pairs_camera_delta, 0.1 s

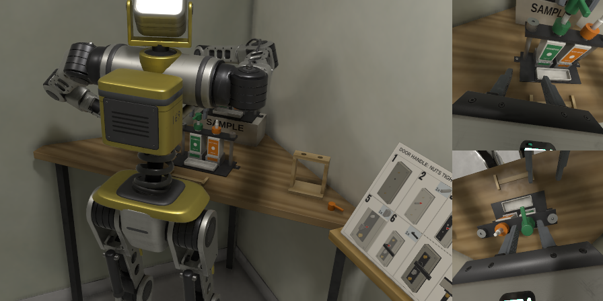R -96 -125 1722, -12 96 26, -94 -19 29, 38. L -196 -17 1691, 35 25 90, 87 26 -41, 60. Base. Camera 848, 5 -89 -45

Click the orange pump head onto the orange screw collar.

R: position x=+2 y=-17 z=-9 rotation rx=+0.0 ry=-0.4 rz=-0.2 | L: position x=+0 y=+0 z=+0 | base forward=+0 left=+0 turn_left=+0.0
